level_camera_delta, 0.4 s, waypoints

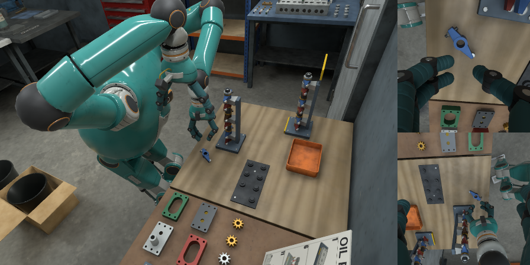R -74 397 528, 1 100 0, -90 1 43, 126, tips 0 -75 146, 12 74 147, -12 74 147. L -46 669 700, 1 99 -12, 94 -4 -33, 21, tips 0 19 145, 12 -19 146, -12 -19 146. Base. Camera 780, -7 68 73, 100 10 0

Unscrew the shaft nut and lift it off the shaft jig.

R500500500i500500500m500500500 L501449499502568499501t500501501i500501501m500501501
